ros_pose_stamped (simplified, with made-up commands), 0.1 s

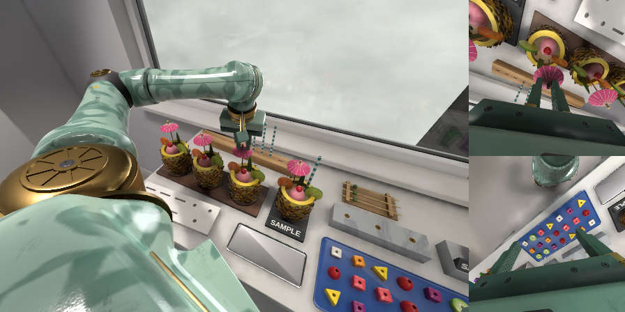R 375 -165 251, 0 1 -100, 0 100 1, 110. L 395 383 223, 18 12 -98, -60 80 -1, 19. Base. Head 52 42. Camera 108 65 568, 46 58 -68, 78 -62 0
right_pose: {position: {x: 0.3749, y: -0.1649, z: 0.2513}, orientation: {x: 0.000, y: 1.000, z: 0.004, w: 0.000}}
right_gripper: {position: 0.1100}
left_pose: {position: {x: 0.3945, y: 0.3828, z: 0.2228}, orientation: {x: -0.317, y: 0.942, z: 0.029, w: 0.105}}
left_gripper: {position: 0.0188}
base: {forward: 0.0000, left: 0.0000, turn_left: 0.000}
head: {pan: 0.901, tilt: 0.741}

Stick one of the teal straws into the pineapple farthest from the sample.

right_pose: {position: {x: 0.3749, y: -0.1650, z: 0.2512}, orientation: {x: 0.000, y: 1.000, z: 0.004, w: 0.000}}
left_pose: {position: {x: 0.3942, y: 0.3836, z: 0.2313}, orientation: {x: -0.318, y: 0.942, z: 0.029, w: 0.105}}
base: {forward: 0.0000, left: 0.0001, turn_left: 0.000}
head: {pan: 0.899, tilt: 0.741}
